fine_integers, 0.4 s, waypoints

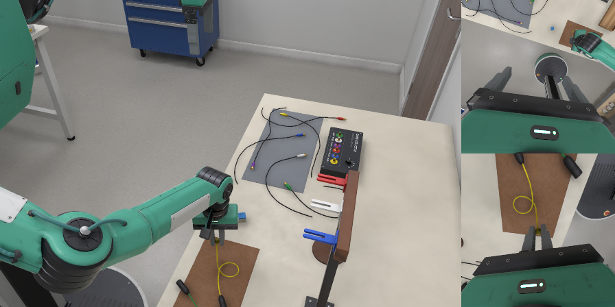R 554 89 854, 1 -1 -100, -98 -21 -1, 12. L 476 314 1314, 0 0 -100, 0 -100 0, 110. Camera 732 -516 1707, -17 74 -66, 98 22 -1
55380,8909,85409,-24419,19724,-219,1222,47645,31416,131374,31397,15,-20,11000

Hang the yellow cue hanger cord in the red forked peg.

57911,856,97774,-27324,15554,-1013,19,47636,31381,131386,31413,16,-2,11000
